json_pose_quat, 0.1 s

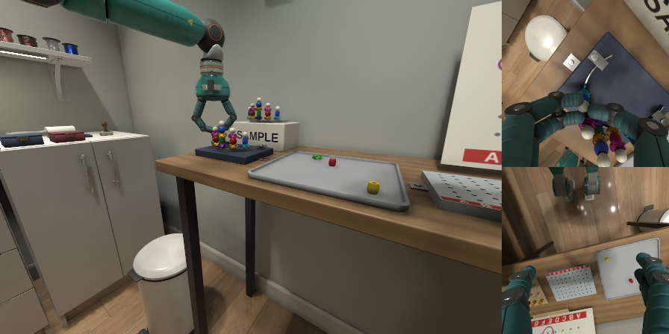R 370 42 1045, 0 0 -100, 0 100 0, 126, tips 0 -75 146, 12 74 147, -12 74 147. L 459 516 862, 1 0 -100, 76 -65 0, 3, tips 0 11 129, 12 -10 132, -12 -8 131. Base. Camera 157 67 918, 67 68 -28, 71 -70 0
{"right": {"position": [0.370, 0.042, 1.045], "rotation": [0.000, -0.001, -1.000, 0.000], "gripper": 0.126, "thumb": [0.000, -0.075, 0.146], "index": [0.012, 0.074, 0.147], "middle": [-0.012, 0.074, 0.147]}, "left": {"position": [0.459, 0.516, 0.862], "rotation": [0.001, -0.909, -0.416, -0.004], "gripper": 0.003, "thumb": [0.000, 0.011, 0.129], "index": [0.012, -0.010, 0.132], "middle": [-0.012, -0.008, 0.131]}, "base": [0.000, 0.000, 0.000]}

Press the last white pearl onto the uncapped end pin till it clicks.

{"right": {"position": [0.370, 0.041, 1.045]}, "left": {"position": [0.459, 0.516, 0.866], "rotation": [0.000, -0.910, -0.416, -0.005], "gripper": 0.000, "thumb": [0.000, 0.009, 0.128], "index": [0.012, -0.006, 0.129], "middle": [-0.012, -0.005, 0.129]}}
